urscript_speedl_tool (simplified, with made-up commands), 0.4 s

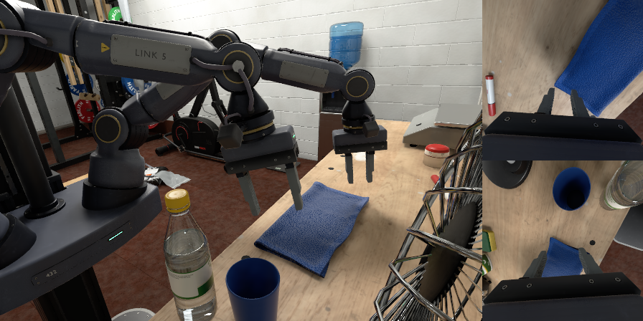R 39 248 398, 22 97 -13, -94 24 25, 63. L 266 319 610, 9 99 -5, -98 10 18, 32. Camera 1271, -3 38 92, 100 7 0

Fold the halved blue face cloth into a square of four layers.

right: speedl(in_tool([0.032, 0.129, -0.180, 0.09, 0.39, -0.94]), a=5)
right: rq_move(101)
left: speedl(in_tool([-0.016, 0.042, -0.005, -0.08, -0.08, -1.06]), a=5)
left: rq_move(182)
